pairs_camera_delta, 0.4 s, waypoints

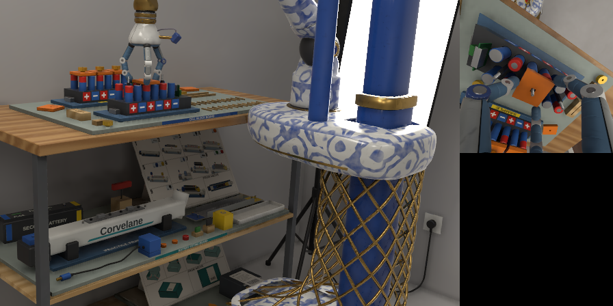R -238 -208 1639, -5 97 22, -68 13 -72, 65, tips 0 -40 146, 36 20 146, -36 20 147. Base. Camera 1186, 5 -97 -24

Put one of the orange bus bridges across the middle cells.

position x=+0 y=+0 z=+0 grip=+11 thumb thumb_x=+0 thumb_y=-6 thumb_z=+0 index index_x=+5 index_y=+3 index_z=+0 middle middle_x=-5 middle_y=+3 middle_z=+0 | base forward=+0 left=+0 turn_left=+0.0
